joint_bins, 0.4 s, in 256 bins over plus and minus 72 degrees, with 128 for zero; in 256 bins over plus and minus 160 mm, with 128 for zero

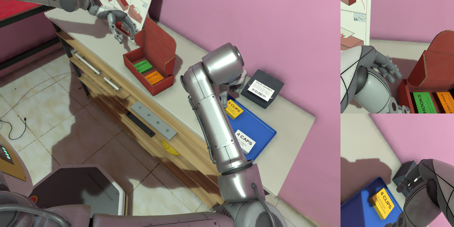R joints 49 53 -45 113 36 -89 42, 684 -282 880, 4 -29 -96, 99 16 -1, 43, tips 12 10 134, 17 91 136, 7 47 80, -11 44 71. L joints 48 69 -56 109 86 -31 60, 661 204 860, -14 -75 -64, -99 7 13, 53, tips 13 -16 134, 25 -86 135, 7 -86 135, -12 -86 131. Torso joints 617. Base. Camera 230 -359 1372, 45 30 -84, 66 -75 9

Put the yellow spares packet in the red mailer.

136 120 127 106 123 120 139 106 128 128 128 128 128 128 128 128 128 128 128 128 128 128 128 129 128 128 128 131 128 128 128 128 128 128 128 128 128 128 128 128 128 128 128 128
